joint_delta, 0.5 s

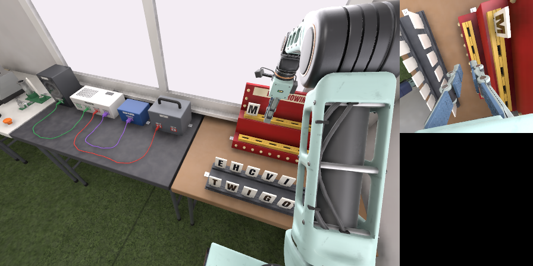R joints -17 37 -15 80 10 64 -90, 598 72 263, 2 0 -100, 100 0 2, 20. Torso joints 355. Base. Camera -5 161 750, 64 22 -74, 32 -95 0

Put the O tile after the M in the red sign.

R513391475763497352429500 B500500500
